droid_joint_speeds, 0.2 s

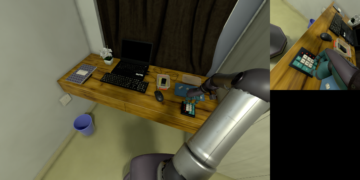R joints 44 42 13 84 16 61 -112, 490 -241 55, -8 -22 -97, 35 91 -24, 14, tips 15 28 124, 15 71 127, 7 43 74, -10 41 66, -22 39 59. Torso joints 559. Base. Camera 21 153 694, 68 1 -74, 1 -100 0

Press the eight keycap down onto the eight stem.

[0.05, -0.02, -0.13, 0.01, 0.37, -0.34, 0.70, 0.85, 0.000, 0.000, 0.000, 0.000, -0.008, -0.002, 0.000, 0.000, 0.000, 0.000, 0.000, 0.000, 0.000, 0.000, 0.000, 0.001, 0.000, 0.000, 0.00]
